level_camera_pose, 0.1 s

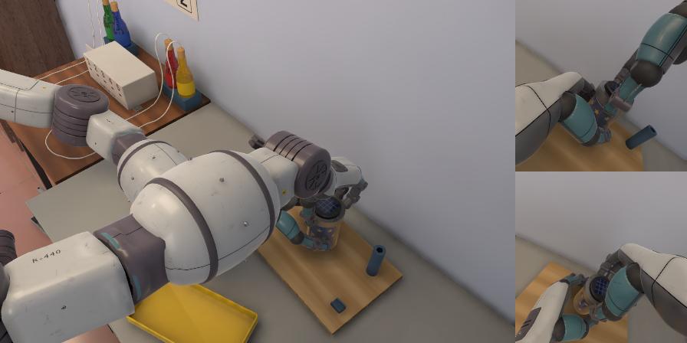R 137 684 532, 0 100 2, 82 -2 57, 66, tips 20 14 153, 34 101 154, 9 100 154. L 140 758 527, 87 43 -24, -26 -2 -97, 56, tips 21 -25 153, 30 -99 155, 7 -104 154. Camera 809, 0 74 68, 100 0 0
R534671383500600502582498557066t500500500i500500500m500500500 L535690382587543476474498403056t500500500i500500500m500500500

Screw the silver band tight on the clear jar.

R534671383501600502594498533052t502517498i499492499m500492499 L535690382587543476474499403041t501477495i500516498m501507499
